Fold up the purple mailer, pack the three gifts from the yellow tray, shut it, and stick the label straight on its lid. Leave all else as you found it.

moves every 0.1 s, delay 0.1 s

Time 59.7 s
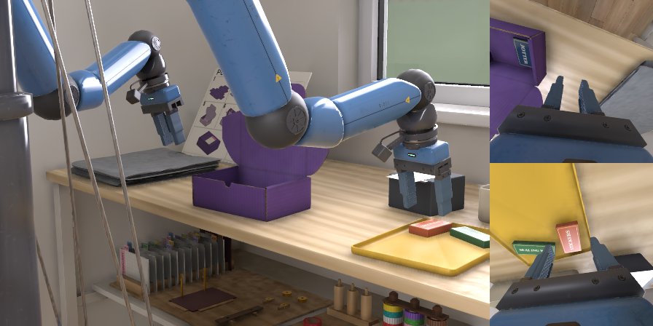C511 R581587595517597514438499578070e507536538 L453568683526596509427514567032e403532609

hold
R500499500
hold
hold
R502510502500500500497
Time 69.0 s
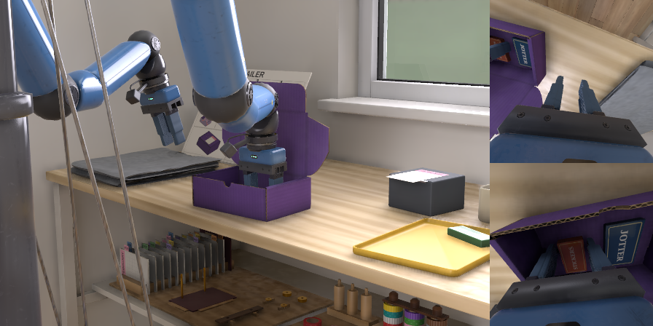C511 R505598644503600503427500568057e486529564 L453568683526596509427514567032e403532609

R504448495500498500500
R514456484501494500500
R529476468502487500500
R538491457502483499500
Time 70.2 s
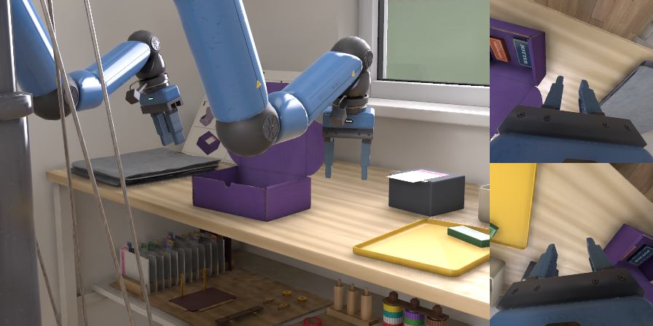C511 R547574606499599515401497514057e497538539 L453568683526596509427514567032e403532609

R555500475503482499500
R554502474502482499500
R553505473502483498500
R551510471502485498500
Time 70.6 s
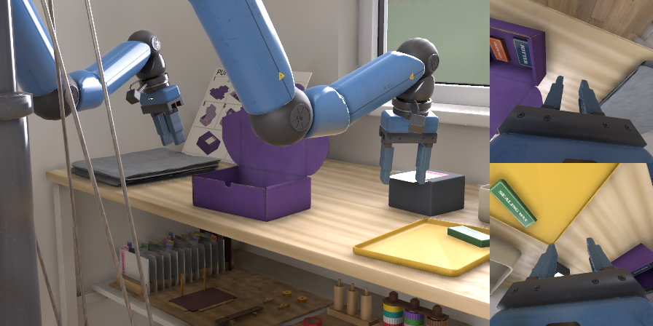C511 R568574596495598518401497489057e511534538 L453568683526596509427514567032e403532609

R548516469502488499500
R543518470502490499500
R535516475501491499500
R523511483501494499500
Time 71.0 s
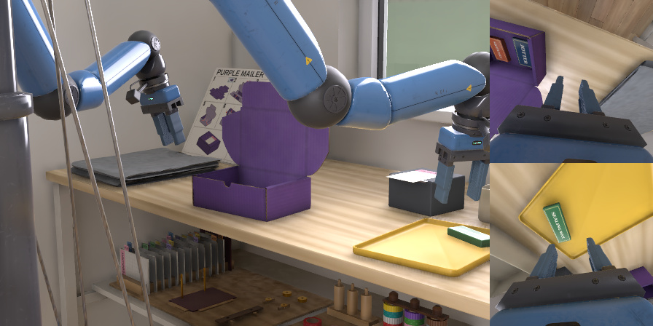C511 R591580583492598520405499468057e525527536 L453568683526596509427514567032e403532609

R510505493
R502501498
R500499500
hold
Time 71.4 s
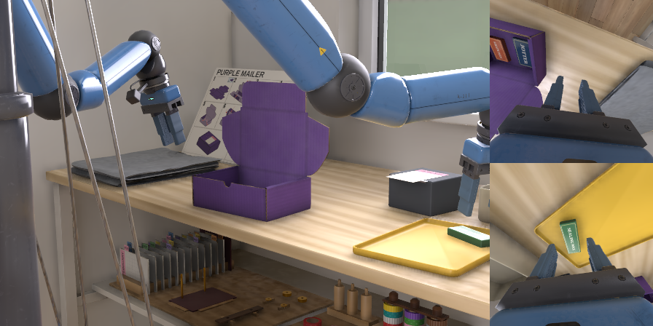C511 R599584576491597521408500461057e530523535 L453568683526596509427514567032e403532609

hold
hold
R497515507500500500497
R494529513500500500496
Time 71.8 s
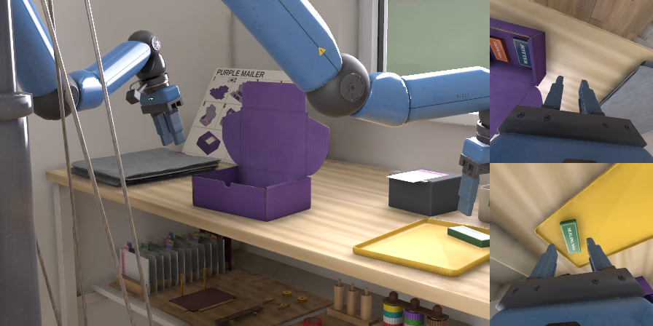C511 R599584576491597521408500462057e530523535 L453568683526596509427514567032e403532609

R495530511
R499523505
R500514501500500500497
R500506500
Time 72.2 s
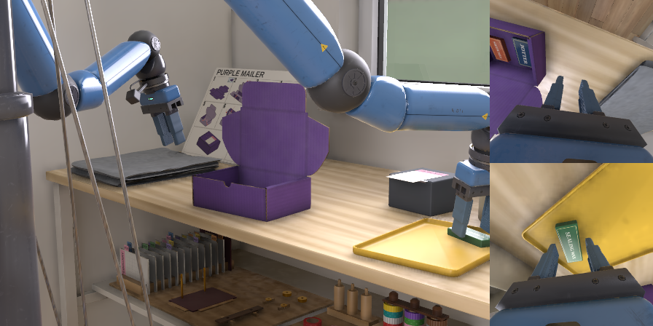C511 R598596581491597521408500461053e531521537 L453568683526596509427514567032e403532609

hold
hold
hold
hold
R500500500500500500497
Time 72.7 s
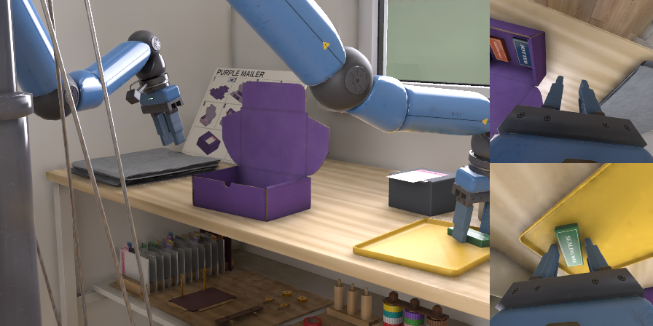C511 R598597581491597521408500461050e532521538 L453568683526596509427514567032e403532609

hold
hold
hold
R499499500500500500497
hold
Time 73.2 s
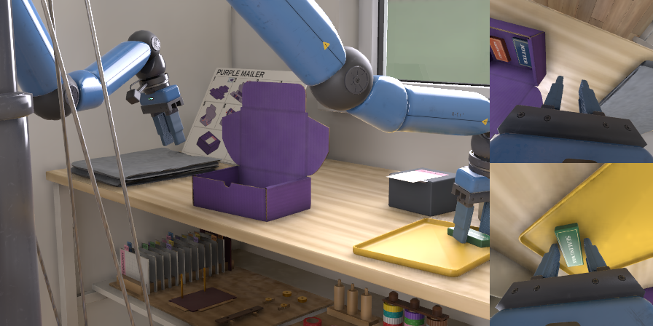C511 R598598581491597521408500461047e532521538 L453568683526596509427514567032e403532609

R500500500500500500497
hold
R500500499500500500497
hold
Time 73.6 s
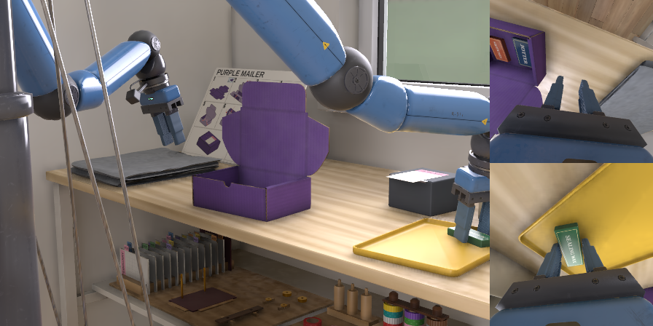C511 R598597581491597521408500461041e532521538 L453568683526596509427514567032e403532609

R500499500500500500497
hold
R500499500500500500497
hold
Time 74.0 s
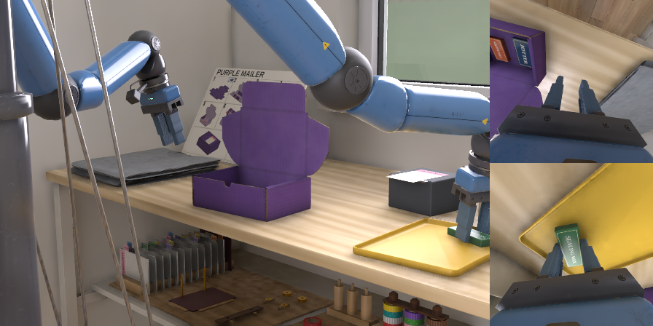C511 R598597581491597521408500461036e532521538 L453568683526596509427514567032e403532609

R499490500
R499474500
R492462504500502500500
R477459511500506500500
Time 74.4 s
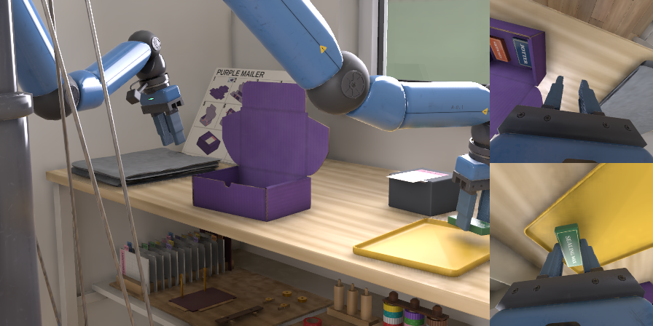C511 R597590581491597521407500462035e530522537 L453568683526596509427514567032e403532609

R463467518500511500500
R453482523500514500500
R447492526500516501500
R445495527500517501500
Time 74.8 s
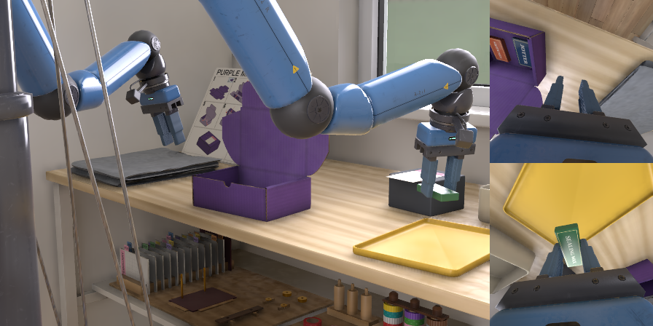C511 R580578589496597522402501479035e517531536 L453568683526596509427514567032e403532609

R446495527500516501500
R446496526500516501500
R447495526500517500500
R447495526500516500500
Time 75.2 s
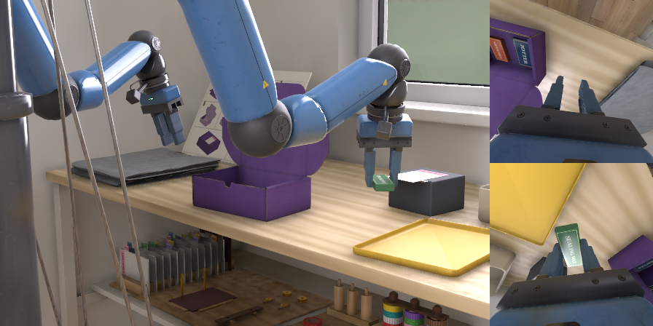C511 R556576601502598522400501505035e501538536 L453568683526596509427514567032e403532609

R448495528501516501500
R450496530501516501500
R452498534500516501500
R455499538500517501500
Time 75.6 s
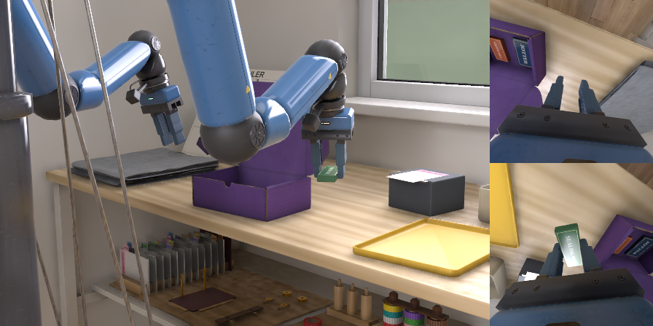C511 R536574612506597522403500526035e490541536 L453568683526596509427514567032e403532609

R457500540500517500500
R458501541500516500500
R459501542501516500500
R459501542501516500500
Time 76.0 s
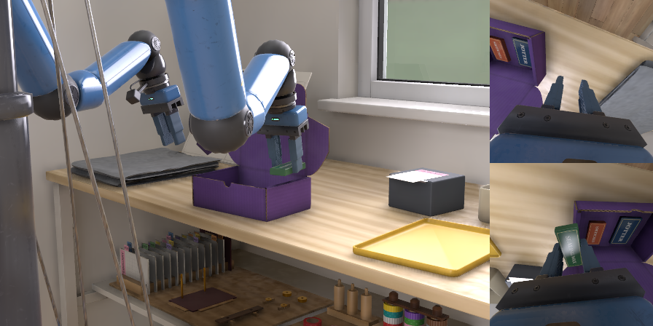C511 R514574632512598518415501552035e486538545 L453568683526596509427514567032e403532609

R459502543501513501500
R461504544500509501500
R466506541500506500500
R472506534
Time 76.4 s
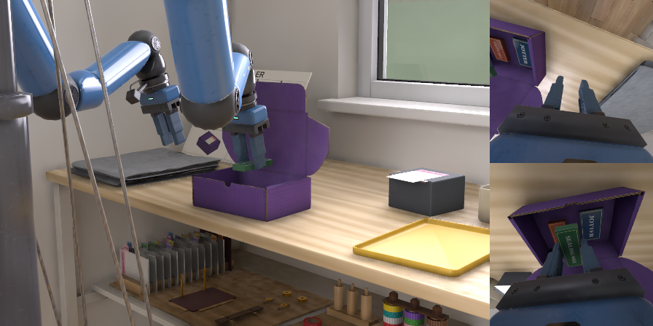C511 R498576649515598516425501566035e481531561 L453568683526596509427514567032e403532609

R482505523
R492502511
hold
R501499500
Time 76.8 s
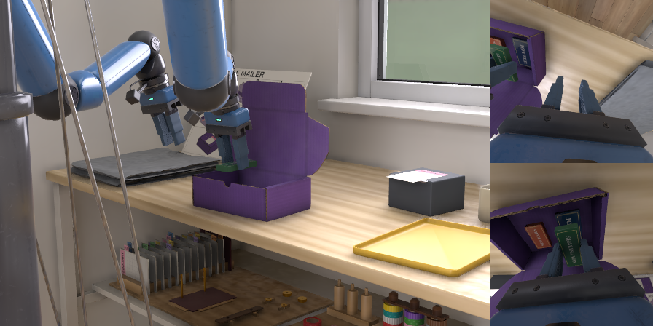C511 R489578660516597516426501568035e477524571 L453568683526596509427514567032e403532609

hold
hold
hold
R500513500
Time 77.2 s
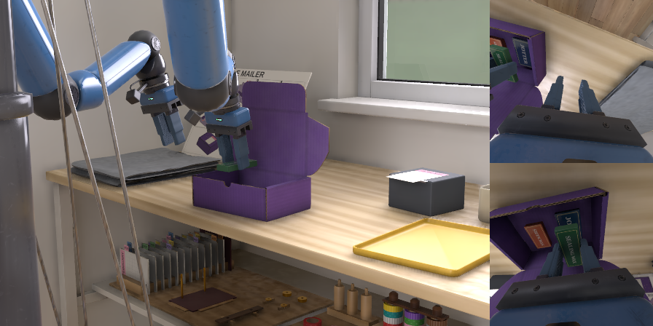C511 R490578660515597516426500568035e477524570 L453568683526596509427514567032e403532609

R500526500
R500529500
R500526500
R500520499501500501500
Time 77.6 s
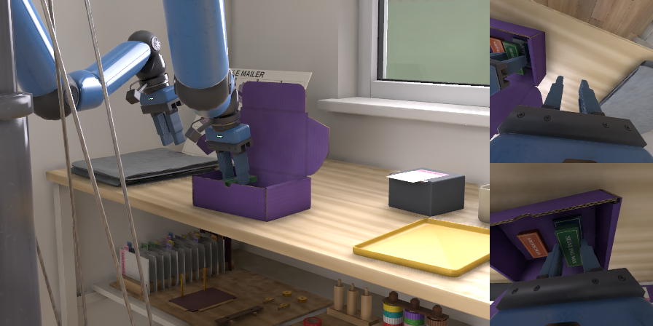C511 R490588660515597516426501567035e477524571 L453568683526596509427514567032e403532609

R500514499
R500508499
R500503500
hold
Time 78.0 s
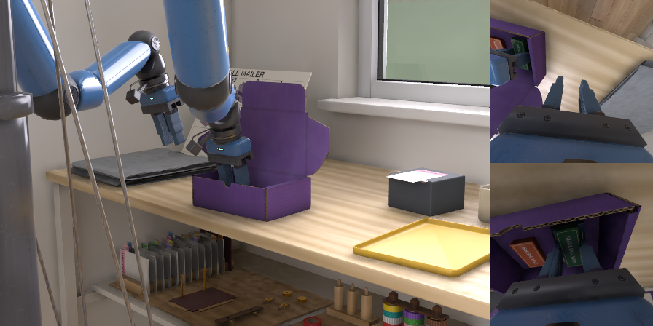C511 R490594660515598517426499568035e478524571 L453568683526596509427514567032e403532609

hold
hold
R500500500500500499513 L500500499500500500468
hold
hold
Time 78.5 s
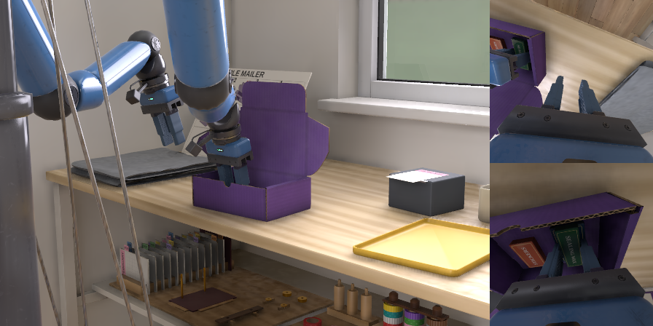C511 R490594660515597517426500568035e478524571 L453568683526596509427514567032e403532609

hold
hold
hold
hold
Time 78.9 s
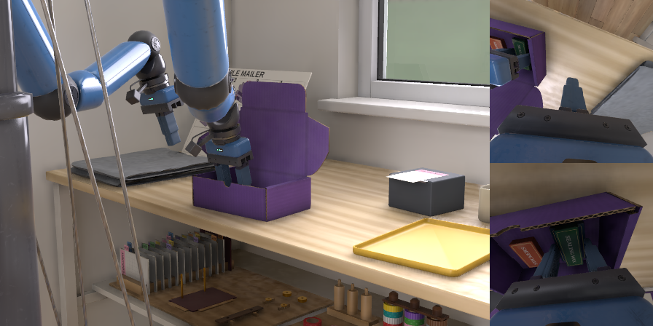C511 R490594660515597517426500568048e477524571 L453568683526596509427514567000e403532609

hold
R500491499
R500477499
R501463500 L500499500
R502452500
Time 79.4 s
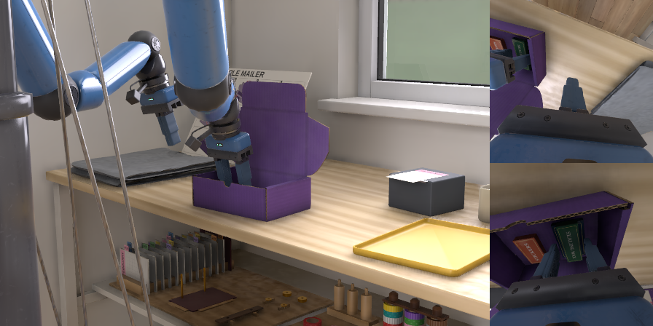C511 R490590660515597517426500567048e477525570 L453568683526596509427514567000e403532609

R506447500
R511446500
R515446500501500499500
R517447500
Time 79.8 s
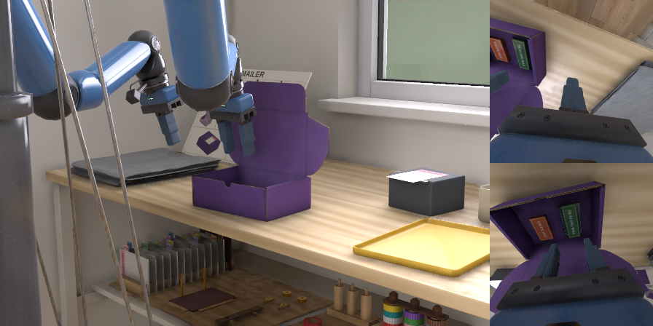C511 R492567660515597517426500567048e479524571 L453568683526596509427514567000e403532609

R518448500501500499500
R518447500501500498500
R518449502502500498500 L504501493499500500500
R520450507504500498500 L512502481496500498500
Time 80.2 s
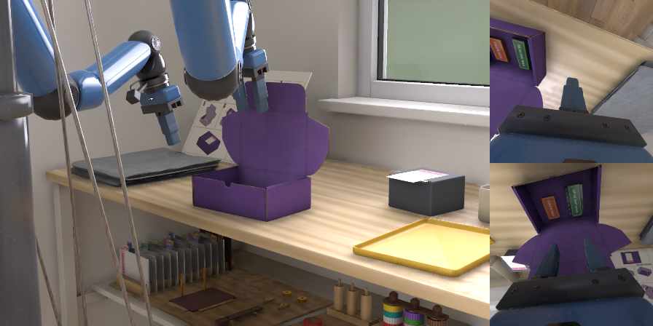C511 R499547660517597519426499567048e482520576 L453568683526596509427514567000e403532609

R521463513 L521504469493501497500
R522483518499500500500 L528505460492502496500
R517497516497500500500 L531506455491501496500
R508500509 L532506454490501495500
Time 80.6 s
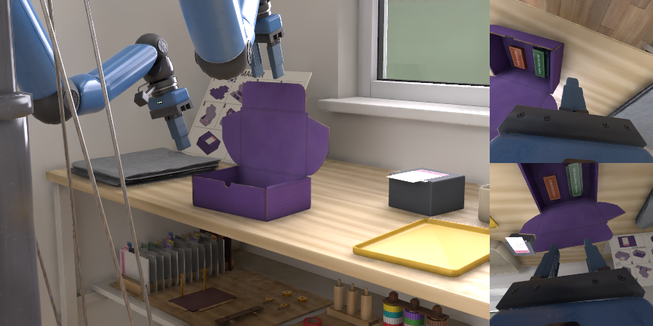C511 R509528665519596522426499567048e487511583 L462570670530595500428523566000e404534604

R502500503 L531505454490501495500
L530506454491501495500
L525510462492501496500
L516517476495501497500
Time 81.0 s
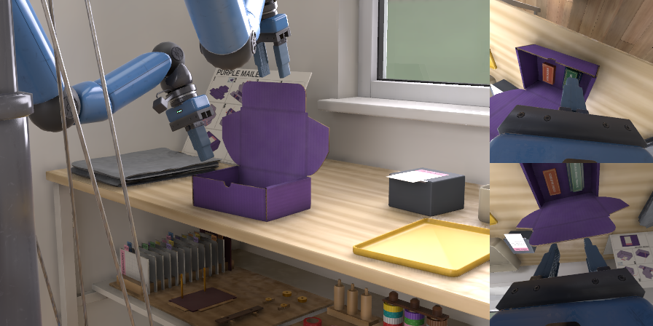C511 R512528668519596520426500567048e488508585 L474572653536593487431535563000e406536597

L509516488497501498500
L503509496
L500503499
hold
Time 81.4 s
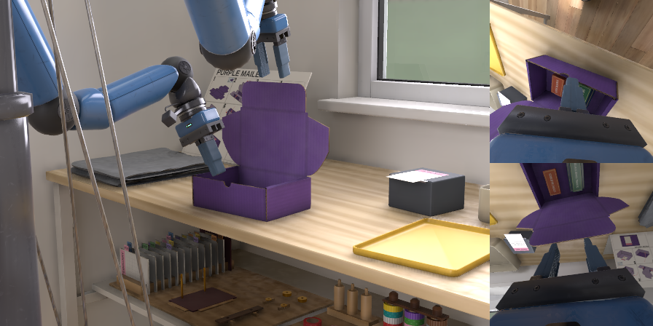C511 R512528668519596521426500567048e488508585 L481578643539590480433542561000e406537595

hold
hold
hold
R500500500500500501460 L500505500
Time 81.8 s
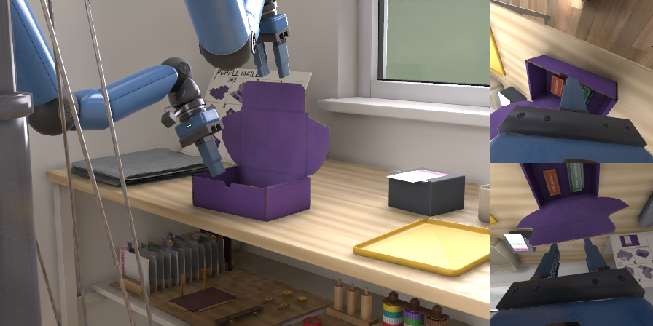C511 R511528668519596521426500567048e488508585 L481579643539590480433542561000e406537595

R500500500500500501460 L500511500500499500500
R500499500500500500460 L500511500
R500499500500500500460 L500508500
R500500500 L500509499
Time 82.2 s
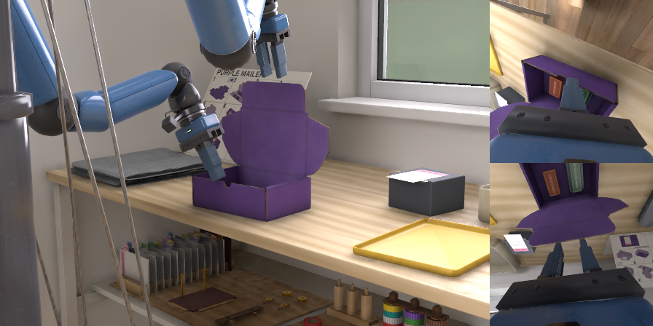C511 R511528668518596520426500567033e488508585 L481581643539590481433542561000e406537594

R500502500 L500509499
R500509500
R498514498
R495511495
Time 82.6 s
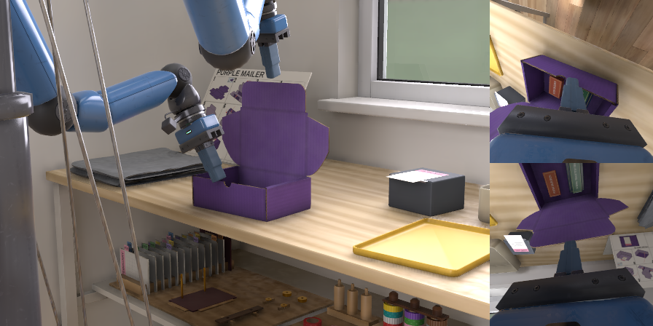C511 R511529667518596521426500567000e488509585 L481582643540590481433543561000e406537594

R493504493500500499500
R492502491501500499500
R491503490
R490504489501500499500
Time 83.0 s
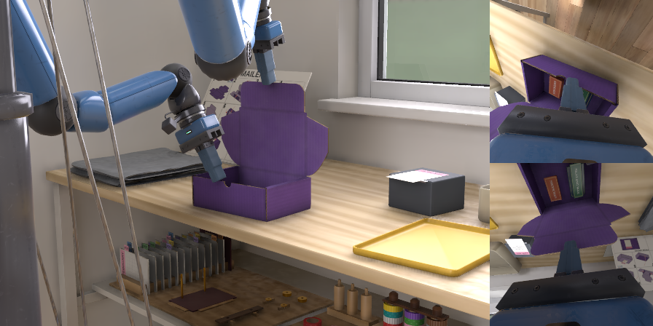C511 R508532663519596521426500567000e486513581 L481582643540590481433543561000e406537594

R489506488501500499500
R488508487501500499500
R488511488501500498500
R489518489
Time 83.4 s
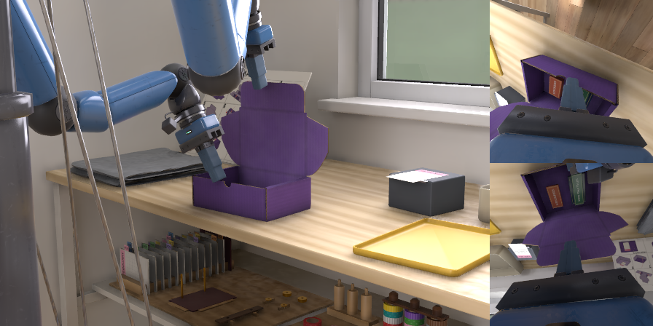C511 R503534658520595523426499567000e483519576 L481582643540590481433543561000e406537594

R491523491
R494526494
R497527497
R501528501
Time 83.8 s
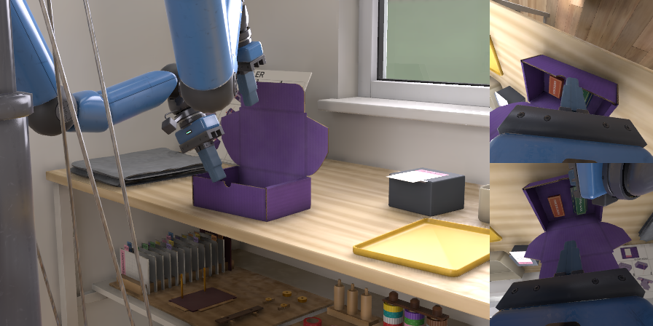C511 R499542653522595524426500567000e480526569 L481582643540590481433543561000e406537594

R505527506
R509524509
R510519510
R506511507
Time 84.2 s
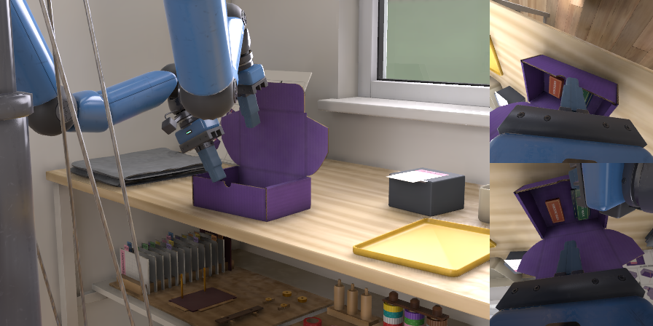C511 R499554654522595524426500567000e480528566 L481582643540590481433543561000e406537594

R501501502
R495487495
R491475488
R497466488502497500500
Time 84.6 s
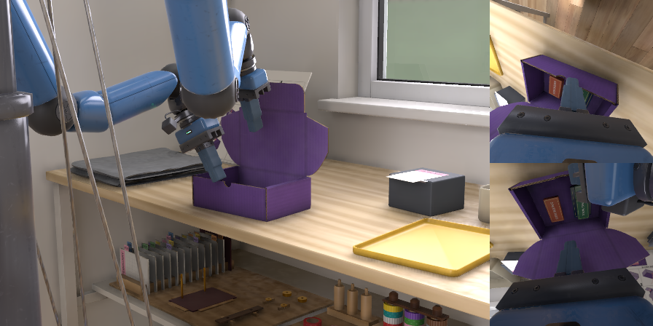C511 R501556656522595524426500567000e480527567 L481582643540590481433543561000e406537594

R508463488504493498500
R523476477508486496500
R534493464512478495500
R538500457514474494500
